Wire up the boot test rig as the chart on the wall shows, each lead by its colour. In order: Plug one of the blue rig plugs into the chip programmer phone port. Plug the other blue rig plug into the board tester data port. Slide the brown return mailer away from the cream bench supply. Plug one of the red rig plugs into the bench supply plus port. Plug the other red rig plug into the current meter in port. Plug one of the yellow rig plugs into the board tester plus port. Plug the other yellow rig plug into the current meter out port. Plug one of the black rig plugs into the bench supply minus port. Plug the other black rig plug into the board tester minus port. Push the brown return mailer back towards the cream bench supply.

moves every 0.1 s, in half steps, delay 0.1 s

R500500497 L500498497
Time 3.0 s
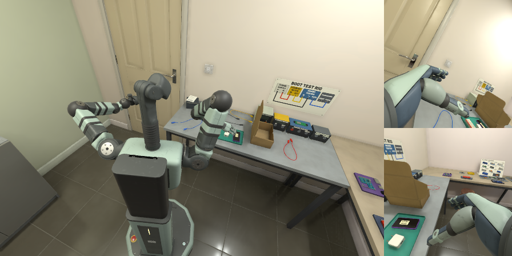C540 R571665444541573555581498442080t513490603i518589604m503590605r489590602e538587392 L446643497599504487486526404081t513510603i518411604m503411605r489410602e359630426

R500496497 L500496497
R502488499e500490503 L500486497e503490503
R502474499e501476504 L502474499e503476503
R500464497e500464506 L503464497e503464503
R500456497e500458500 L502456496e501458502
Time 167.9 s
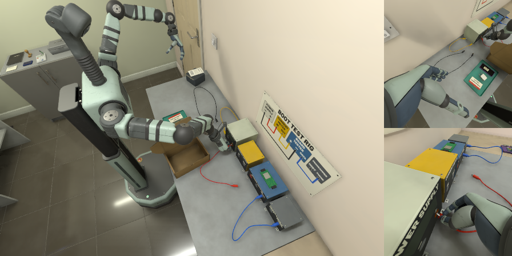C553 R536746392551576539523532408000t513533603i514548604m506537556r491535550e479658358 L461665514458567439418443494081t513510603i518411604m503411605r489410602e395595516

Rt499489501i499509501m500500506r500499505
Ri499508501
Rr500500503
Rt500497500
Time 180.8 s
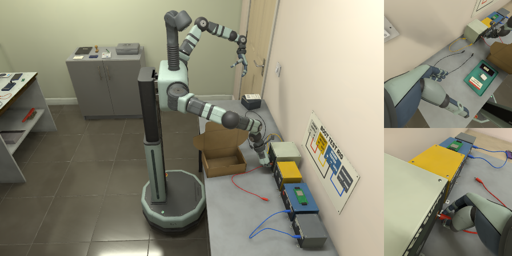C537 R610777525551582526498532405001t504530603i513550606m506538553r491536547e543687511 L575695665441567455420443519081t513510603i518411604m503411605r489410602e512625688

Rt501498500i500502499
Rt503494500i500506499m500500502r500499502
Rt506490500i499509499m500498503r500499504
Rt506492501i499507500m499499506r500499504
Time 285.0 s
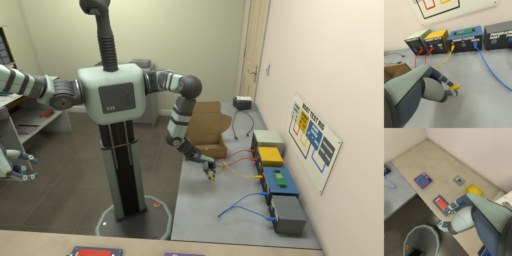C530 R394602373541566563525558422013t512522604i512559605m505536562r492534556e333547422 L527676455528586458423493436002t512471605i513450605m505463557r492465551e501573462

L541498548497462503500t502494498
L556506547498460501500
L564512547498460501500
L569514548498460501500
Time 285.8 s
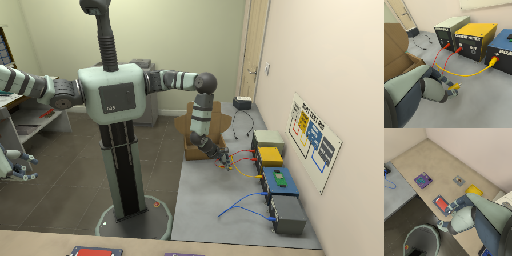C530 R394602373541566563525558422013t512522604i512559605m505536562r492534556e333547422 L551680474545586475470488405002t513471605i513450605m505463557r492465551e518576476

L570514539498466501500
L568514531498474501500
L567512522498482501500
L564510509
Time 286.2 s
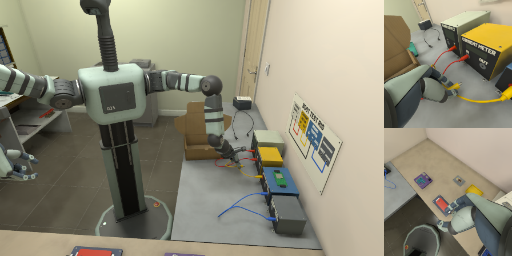C530 R394602373541566563525558422013t512522604i512559605m505536562r492534556e333547422 L566683482549586484492487401002t513471605i513450605m505463557r492465551e522581481

L557506503500496500500
L545504499
L532500500499500498500
L520500501
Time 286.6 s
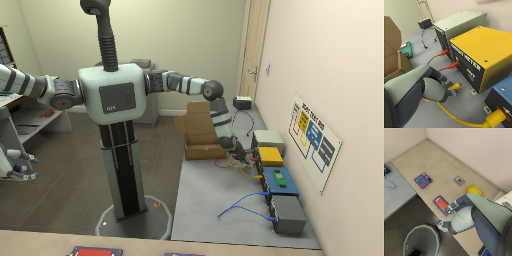C530 R394602373541566563525558422013t512522604i512559605m505536562r492534556e333547422 L577685482549586486495487401002t513471605i513450605m505463557r492465551e523586481

L512498502
hold
hold
hold
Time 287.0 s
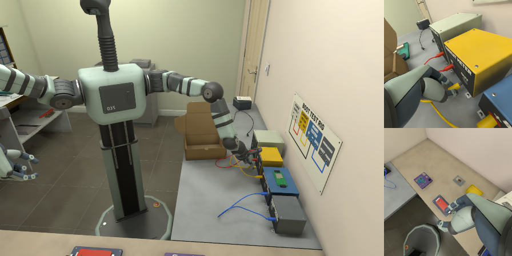C530 R394602373541566563525558422013t512522604i512559605m505536562r492534556e333547422 L580685482549586486494487401002t513471605i513450605m505463557r492465551e523587481

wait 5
L496500502
hold
hold
L499498503
hold
L503498503
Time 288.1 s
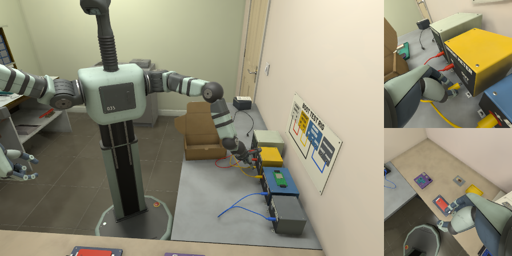C530 R394602373541566563525558422013t512522604i512559605m505536562r492534556e333547422 L579685482549586486494487401002t513471605i513450605m505463557r492465551e523586481

L508496503
L510496503
L512496502
L512498502
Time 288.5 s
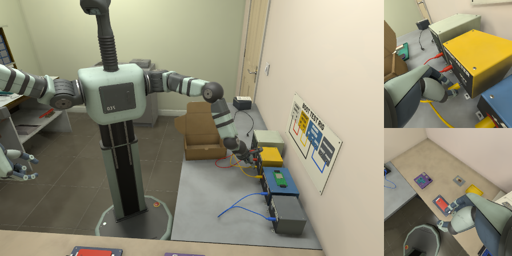C530 R394602373541566563525558422013t512522604i512559605m505536562r492534556e333547422 L581684482549586486494487401002t513471605i513450605m505463557r492465551e523587481

L511498500
L508498499
L506498498498500501500t501493498r500500499
Lt501492498i501507498m500500499
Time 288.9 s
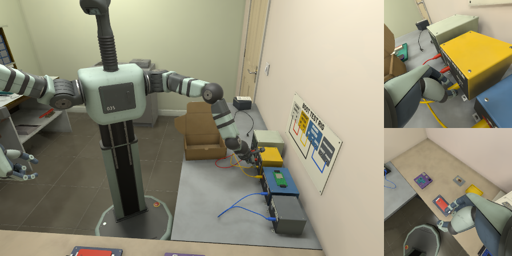C530 R394602373541566563525558422013t512522604i512559605m505536562r492534556e333547422 L583684481549586485495486401002t513471605i513450605m505463557r492465551e523588481

Lt501491498i501509498r500499498
Lt502490497i502510497m500500498
Lt502487495i502515495
L506500500t503478491i504523490
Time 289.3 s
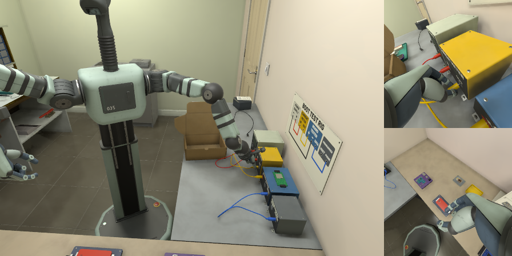C530 R394602373541566563525558422013t512522604i512559605m505536562r492534556e333547422 L583684481549586485495486401001t513470605i513450606m505463555r492465549e523588482

L512500497t504473487i506528486m500500499r500500499
L513500495
L515500494t505473487i506528485m500499498r500499499
L519502492
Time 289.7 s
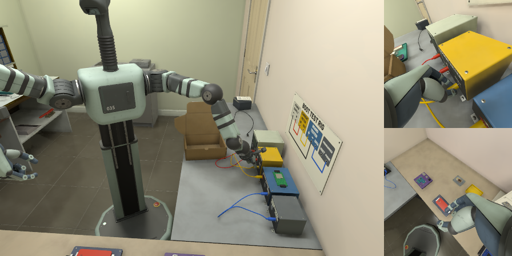C530 R394602373541566563525558422013t512522604i512559605m505536562r492534556e333547422 L584684481549586486495486401000t512469604i513450606m505463554r492464548e523589481

L519502492
L518502491
L516504491
L514504492499502498500
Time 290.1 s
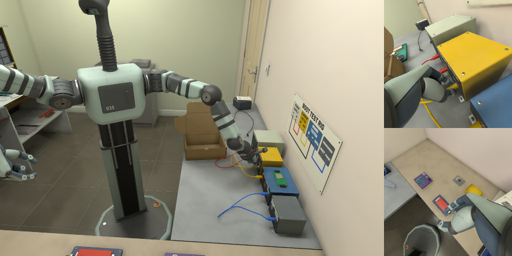C530 R394602373541566563525558422013t512522604i512559605m505536562r492534556e333547422 L585684481548586486496487401000t511468604i513450606m505462553r492464547e522591481

Lt507476488r499500499
Lt507477489i506528486
L502502499t506482493i504523490
L487500505t506486495i504519492
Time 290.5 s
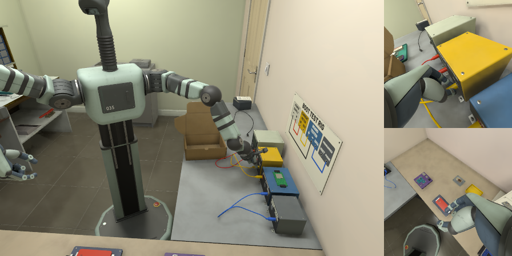C530 R394602373541566563525558422013t512522604i512559605m505536562r492534556e333547422 L585684481549586486495487401000t512468604i513449606m505462553r491464547e522590481

L485500506t504489496i503517494
L489498505t501489496i499515494
Lt500490496
Lt500490497i499512496
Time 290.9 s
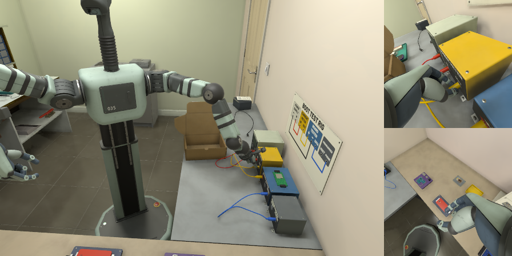C530 R395602373541566563525558422013t512522604i512559605m505536562r492534556e333547422 L583684482549586486495487401001t515470604i513451606m505462553r491464547e523588482

L496496502t500490497i501510497
L496498502500500500500
L496498502
hold
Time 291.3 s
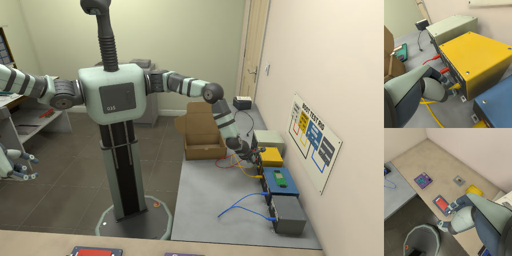C530 R394602373541566563525558422013t512522604i512559605m505536562r492534556e333547422 L583684482549586486494487401002t515471605i513451606m505462553r491464547e523588482

L499498503
hold
hold
hold
hold
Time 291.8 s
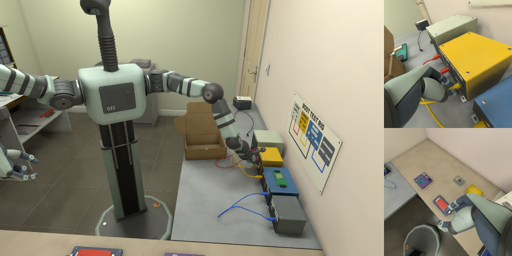C530 R394602373541566563525558422013t512522604i512559605m505536562r492534556e333547422 L583684482549586486495487401003t515472605i513450606m505462553r491464547e523588482

Lt500494498i501506498
Lt500499500i500501500
Lt500501500i500499500
hold
Lt500501500i500499500
Li500499500
Lt500504500i499495500
Lt499507499i499492499m500502503r500501504
Lt498506499i499494499m500501503r501503505
Lt498503500m500500505r501502506
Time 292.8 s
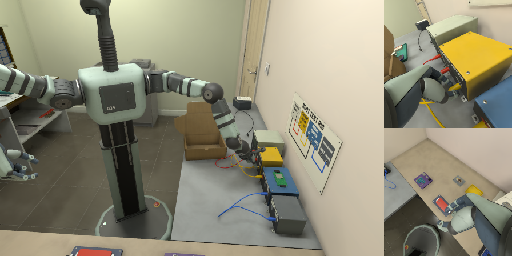C530 R394602373541566563525558422013t512522604i512559605m505536562r492534556e333547422 L583684482549586486495487401011t514477605i513444605m505463554r491464548e523588482

Li500499500m500500503r500501505
Lm500502504r500500504
Lm500502504
Lm500501503
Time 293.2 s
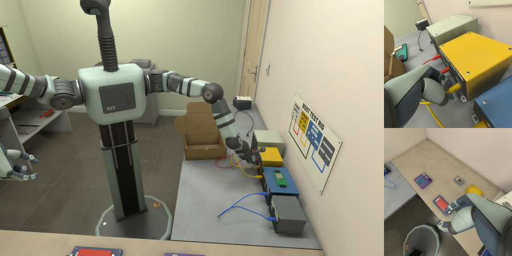C530 R394602373541566563525558422013t512522604i512559605m505536562r492534556e333547422 L583684482549586486495487401014t513479605i512442605m505464558r491466555e523588482

L496496502
L492490501m500499501
L487478499m500499501
L483466494m500499501
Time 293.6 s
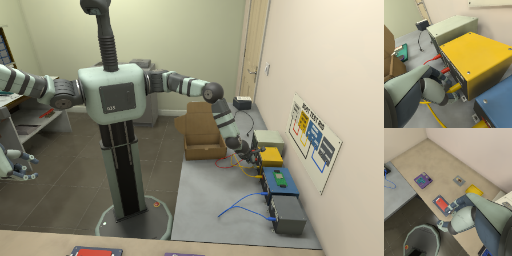C530 R394602373541566563525558422013t512522604i512559605m505536562r492534556e333547422 L582683482549586486494487401013t513479605i513442605m505465561r492466555e523585482

L482462482m500499501
L482470462m500499501
L483484447
L485496437498498501500
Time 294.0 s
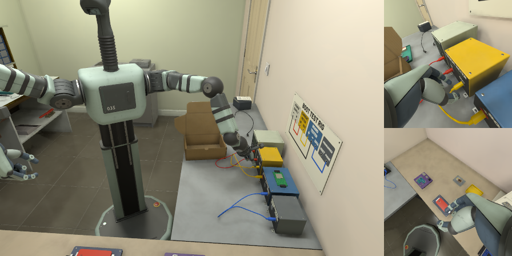C530 R394602373541566563525558422013t512522604i512559605m505536562r492534556e333547422 L579676476549586485494486401014t513479605i513442605m505464562r492466555e520581479

L487508441
L488516453
L491518471
L495514487
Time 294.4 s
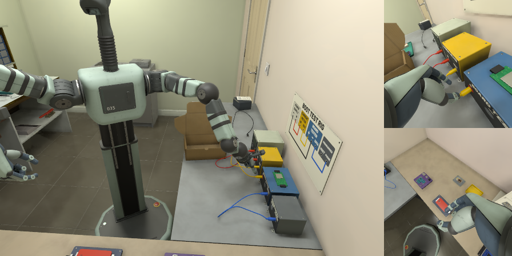C530 R394602372541566563525558422013t512522604i512559605m505536562r492534556e333547422 L576678464549586485496486401014t513479605i513442605m505464562r492466555e516587472

L496510495
hold
hold
hold
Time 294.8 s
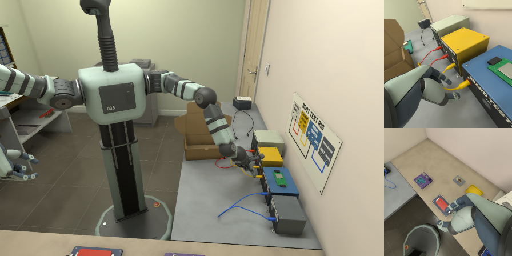C530 R394602373541566563525558422013t512522604i512559605m505536562r492534556e332547422 L576680463549586485496486401014t513479605i513442605m505464562r492466555e515589472

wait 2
L508502503t500498499
L519508503500502500500t500494498i500504499
L526514505t500499500i500501500
L528518504501502497500t500499500i500501500
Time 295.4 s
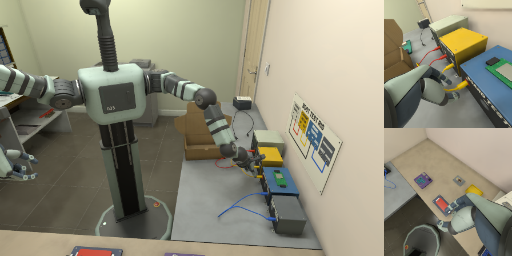C530 R394602373541566563525558422013t512522604i512559605m505536562r492534556e333547422 L578681463549586485495486401010t513476604i513444605m505464562r492466555e515593472

L520516501t500496499i501504499m500500499r500500499
L509512501t501493498i501507498m500500497r500500497
L502504504i501506499
Lt499504501i499497501m500500502r500500501
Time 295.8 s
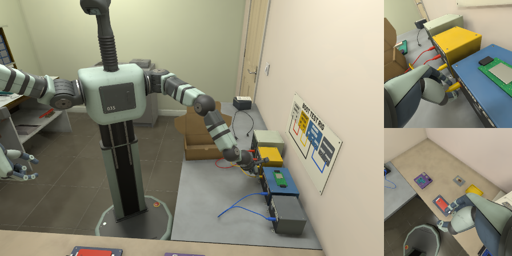C530 R394602373541566563525558422013t512522604i512559605m505536562r492534556e333547422 L582685463550585485494486401004t513472603i514448604m505464560r492466553e514598472

Lt499507502i499495502m500500502
Lt499507502
Lt500501501i500500501m500500501r500500501
Lt500495500i500505500
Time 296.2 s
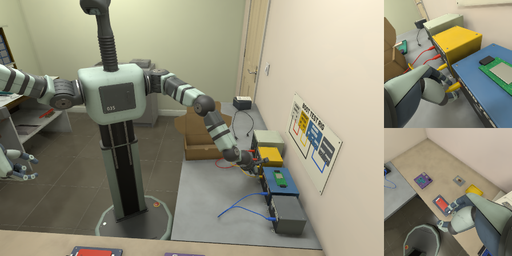C530 R394602373541566563525558422013t512522604i512559605m505536562r492534556e333547422 L582685463550585485494486401012t512478605i513443606m505464562r492466555e514598472

Lt500493500i500507500
Lt500494500i500507500
Lt500495500i501507500
Lt500498499i500503499
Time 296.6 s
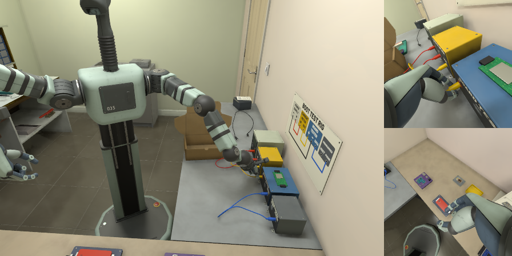C530 R394602373541566563525558422013t512522604i512559605m505536562r492534556e333547422 L582685463550585485494486401003t512472605i513449606m505464562r492466555e514598472

Lt501493498i502509497m500500499
Lt502486495i503515494m500500497r500500498
Lt502482493i503519492
Lm500500497r500500497
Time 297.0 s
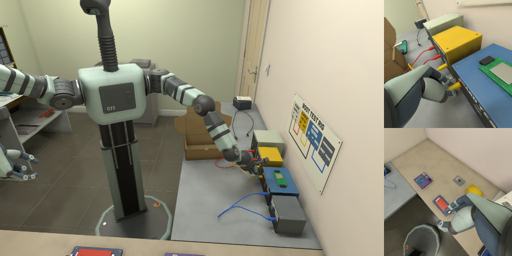C530 R394602373541566563525558422013t512522604i512559605m505536562r492534556e333547422 L582685463550585485494486401001t513471604i514451606m505464561r492466554e514598472

Lm500500497
Lr500500498
Lm500500497r500500498
L501498502t502481492i502522490r500500498
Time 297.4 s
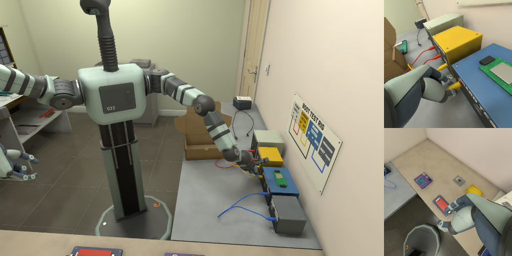C530 R394602373541566563525558422013t512522604i512559605m505536562r492534556e333547422 L582685463550585485494486401000t513470604i515451606m505464557r492466551e514598472

L504498500t503475489i504528486m500500497r500500498
L508498499t503474488i504529485r500500498
L512498497t504474488r500499498
L514500497m500499499
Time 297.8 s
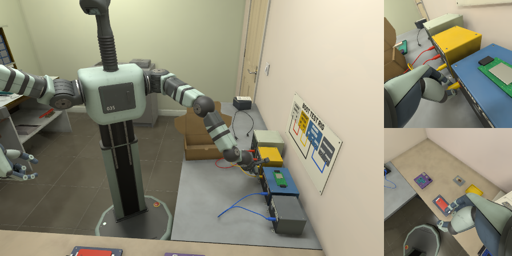C530 R394602373541566563525558422013t512522604i512559605m505536562r492534556e333547422 L583685463550586486495486401000t511469604i513451606m505464554r492466549e514600472

L514500497m500499499r500499499
hold
hold
L502500504t506476488r500499499
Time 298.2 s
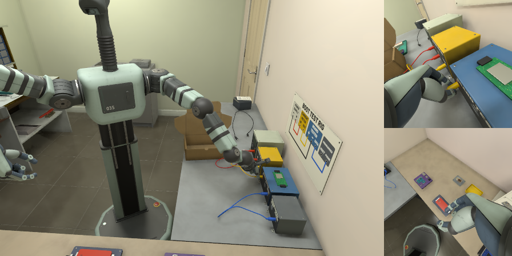C530 R394602373541566563525558422013t512522604i512559605m505536562r492534556e333547422 L583685463549586486495487401000t511469604i513450606m506463553r492465548e513601471

L492498507t506481492i505524489
L491500506t505484494i504521491m500500499
Lt503486495i503518493
L495498504t502488496i503515494
